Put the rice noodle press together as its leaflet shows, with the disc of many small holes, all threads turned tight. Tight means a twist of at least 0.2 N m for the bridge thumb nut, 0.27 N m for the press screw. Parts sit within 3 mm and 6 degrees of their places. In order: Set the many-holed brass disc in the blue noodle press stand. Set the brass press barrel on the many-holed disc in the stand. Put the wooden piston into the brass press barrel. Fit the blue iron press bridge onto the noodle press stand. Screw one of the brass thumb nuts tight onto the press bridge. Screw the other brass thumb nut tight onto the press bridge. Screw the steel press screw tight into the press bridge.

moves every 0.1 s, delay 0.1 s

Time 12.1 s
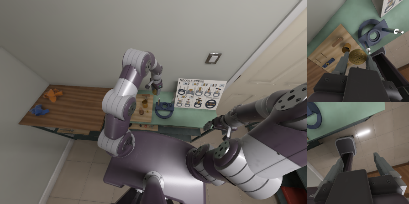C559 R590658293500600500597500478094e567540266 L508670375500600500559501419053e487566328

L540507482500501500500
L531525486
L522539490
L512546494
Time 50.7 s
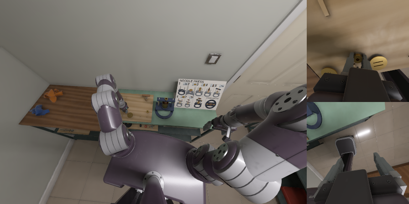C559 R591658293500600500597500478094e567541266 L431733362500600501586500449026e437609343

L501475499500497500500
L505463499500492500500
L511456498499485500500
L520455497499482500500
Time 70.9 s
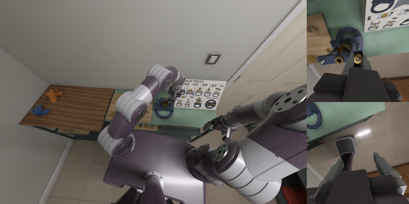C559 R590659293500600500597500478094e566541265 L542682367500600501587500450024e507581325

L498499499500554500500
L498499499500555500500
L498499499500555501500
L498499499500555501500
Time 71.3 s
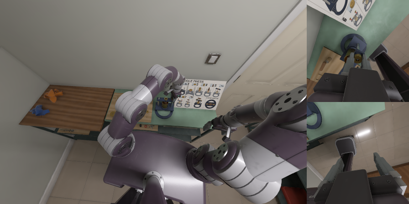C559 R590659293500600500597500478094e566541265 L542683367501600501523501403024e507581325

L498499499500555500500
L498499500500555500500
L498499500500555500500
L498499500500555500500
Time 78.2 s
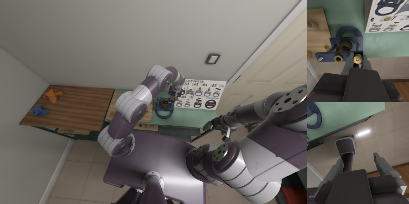C559 R590659293500600500597500478094e566541265 L542683367500600501592500460026e507582325

L498499499500555500500
L498499499500555500500
L498499499500555500500
L498499499500555500500
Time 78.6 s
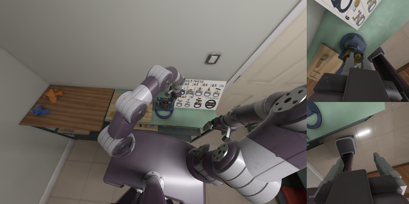C559 R590659293500600500597500478094e566541265 L542683367500600501533501406026e507582325

L498499499500555500500
L498499499500555500500
L498499499500555500500
L498499500500555500500
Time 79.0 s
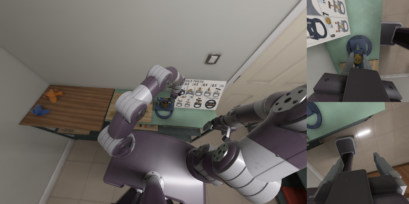C559 R590659293500600500597500478094e566541266 L542683367500600501453501412026e507582325

L498499500500555500500
L498499500500555500500
L498499500500554500500
L498499500500554500500
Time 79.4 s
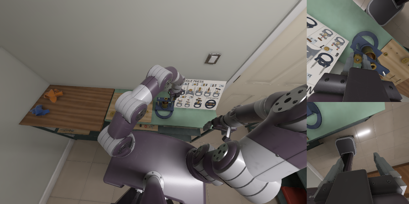C559 R590659293500600500597500478094e566541266 L542683367501600501403501475026e507582325

L498499500500551500500
L498499500500532500500
L498499500500512500500
hold
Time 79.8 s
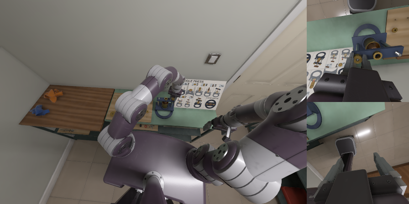C559 R590659293500600500597500478094e566541266 L542683367500600501409500541026e507582325

hold
L498499500500499500512
hold
hold
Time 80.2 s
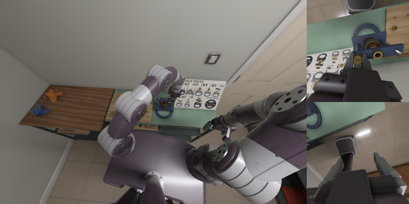C559 R590659293500600500597500478094e566541266 L541683367500600501410500543030e507582325

hold
L500499498500496500500
L500499498500478500500
L499499499501459500500
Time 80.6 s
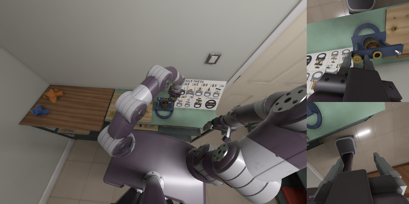C559 R590658293500600500597500478094e567541265 L542683367500600500409500541038e507582325

L498499500501450500500
L498499499500448500500
L499499499500447500500
L499499499500447500500
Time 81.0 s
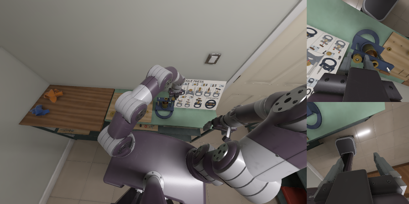C559 R590658293500600500597500478094e567541266 L542683367500600501404501474038e507582325

L499499499500448500500
L499499500500448500500
L499499500500448500500
L499499499500448500500
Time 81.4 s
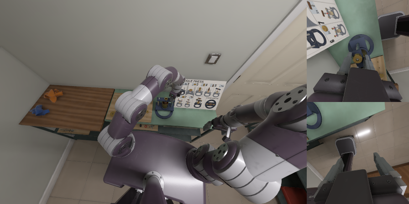C559 R590659293500600500597500478094e567541266 L542683367500600501451501413038e507582325

L499499499500448500500
L499499499500448500500
L498499499500448500500
L498499499500448499500
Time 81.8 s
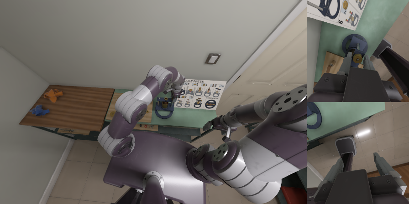C559 R590658293500600500597500478094e567541266 L542683367500600501527501404038e507582325

L499499499500448499500
L499499499500447500500
L499499500500448500500
L499499500500448500500
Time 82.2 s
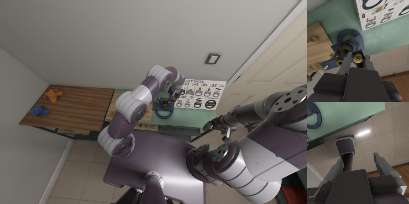C559 R590658293500600500597500478094e567541266 L542683367500600501587500451038e507582325

L499499499500448500500
L499499499500447500500
L499499499501448500500
L499499499501448500500
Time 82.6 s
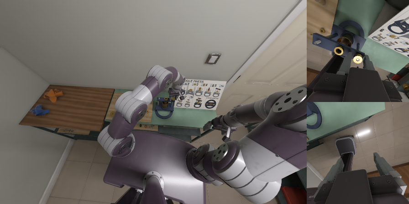C559 R590659293500600500597500478094e567541266 L542683367500600501596500527038e507582325

L499499499500448500500
L498499499500451499500
L498500499500469499500
hold
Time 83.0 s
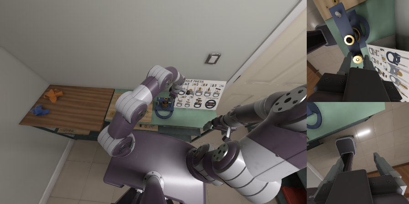C559 R590659293500600500597500478094e567541266 L542683367500600501551499586038e507582325

hold
L499499500501500500478
hold
L499499499
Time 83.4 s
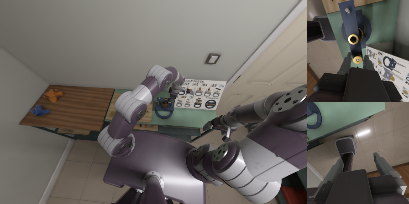C559 R590658293500600500597500478094e567541266 L542683367500600501542499591026e507582325

hold
L499499499500504500500
L499499499500521500500
L499499499500539500500
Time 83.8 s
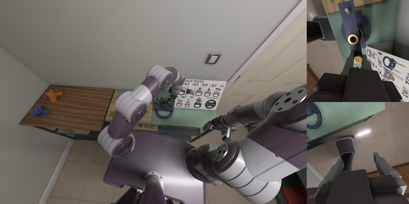C559 R590658293500600500597500478094e567541265 L542683367500600501544499590026e507582325

L499499499500548500500
L499499499500550500500
L499499498500550500500
L499499498500550500500
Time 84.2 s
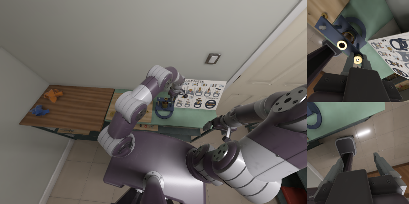C559 R590659293500600500597500478094e567541265 L542683367500600501590499544026e507582325

L498499498500550501500
L498499498500550501500
L498499498500549500500
L498499498500549501500
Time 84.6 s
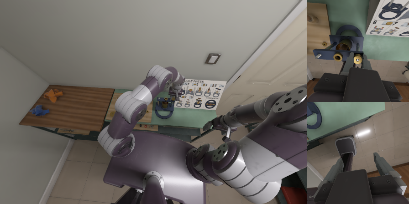C559 R590659293500600500597500478094e566541265 L542683367500600501596500471026e507582325

L497499498500550501500
L497499498500550501500
L497499499500550501500
L497499499500550501500
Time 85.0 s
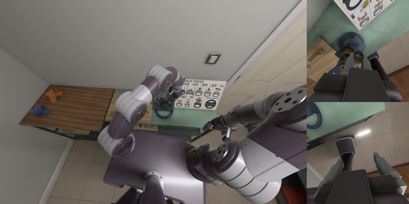C559 R590659293500600500597500478094e566541265 L542683367501600501551501414026e507582325

L497499499500549501500
L497499499500549500500
L497499499500545500500
L497499500500539501500
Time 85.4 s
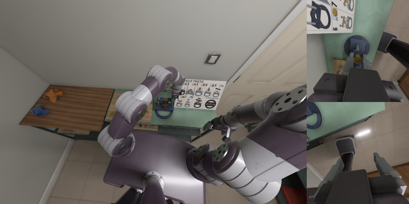C559 R590659293500600500597500478094e566541266 L542683367501600501480501402026e507582325

L497499500500533501500
L497499500500529500500
L498499500500525500500
L498499499500519500500
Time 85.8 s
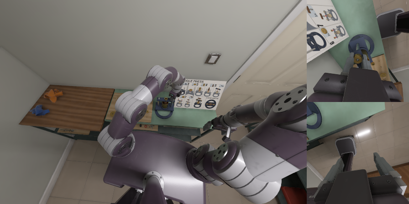C559 R590658293500600500597500478094e566541266 L542683367500600501434501425025e507582325

L499499499500511500500
hold
hold
hold
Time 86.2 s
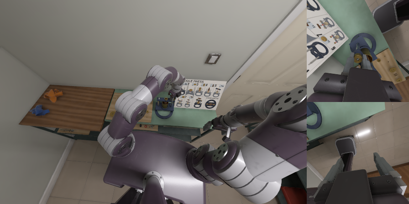C559 R590659293500600500597500478094e567541265 L542683367500600501421500439024e507582325

L499499498500516500500
L499499498500529500500
L499499498500522500500
L499499498500509500500
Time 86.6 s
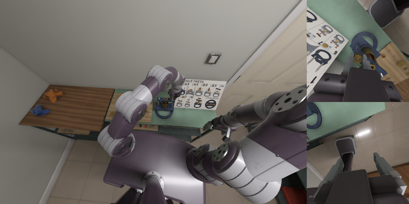C559 R590659293500600500597500478094e567541265 L542683367500600501409500459024e507582325

hold
hold
L498499498500501500514
hold
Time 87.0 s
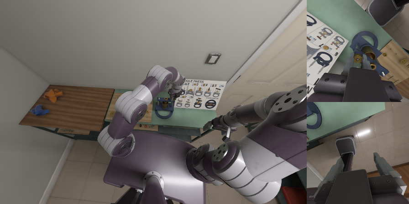C559 R590658293500600500597500478094e567541265 L542683367500600501407500462025e507582325

L499498499
hold
L499494500
L499485500
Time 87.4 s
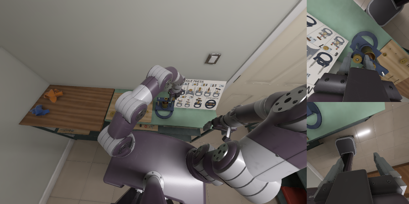C559 R590658293500600500597500478094e567541266 L542683367500600501407500463038e507582325

L496480496500498500500
L489481489500494500500
L480486479500489500500
Re500501500 L472491471500484500500e487470486
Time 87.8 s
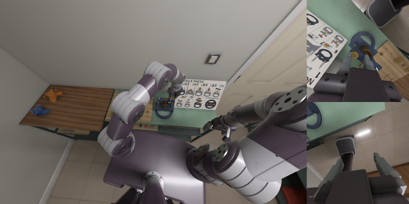C559 R590659293500600500597500478094e566541265 L539676364500600501410500457038e505576323

L467495465500482500500
L464498464499481500500
L462505470499481500500
L459513479499481501500
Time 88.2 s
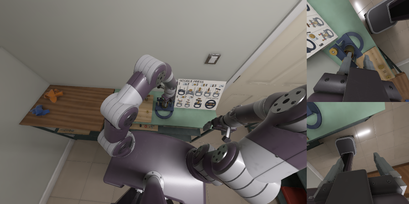C559 R590659293500600500597500478094e567542266 L525675350501600501424501435038e498565316

L458520490499480501500
L460526502499480501500
L463529511500481500508
L466531517500482500500
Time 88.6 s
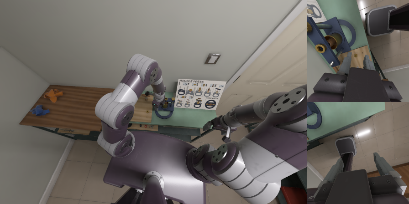C559 R590659293500600500597500478094e567542266 L508685348500600500446500416042e492565319

L469532519500481501500
L471534519500481501500
L473536518501481501500
L475538516501481500500
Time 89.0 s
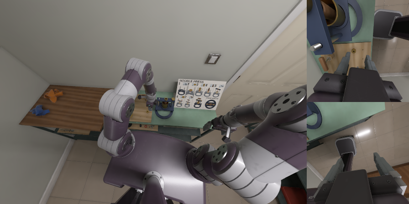C559 R590659293500600500597500478094e567542265 L496699356500600499472499404046e486576330

L478540514501481500500
L482542512501481501500
L488539508501484501500
L494531504501488500500
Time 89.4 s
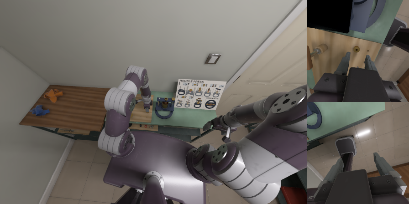C559 R591659293500600500597500478094e567542265 L487717361500600499499499400046e481592339

L497519501501492500500
L499507500
hold
hold
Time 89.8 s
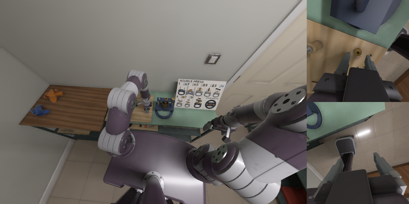C559 R590659293500600500597500478094e567542265 L486724362500600500509500400046e480601341

hold
hold
L500506499500495500500
L500513499500491500500
L500516499501494500500
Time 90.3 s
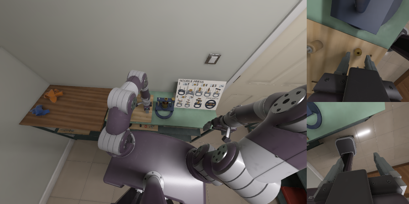C559 R590659293500600500597500478094e567542265 L486725362500600500512500401046e481602341

L500516499
L500514499
L499510499500500500500
L499505499
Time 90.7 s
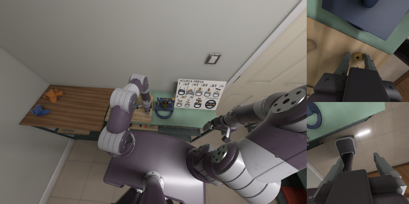C559 R590659293500600500597500478094e567542265 L486732362500600500517500401046e481609342

hold
L500499499
L500499499500500500469
hold
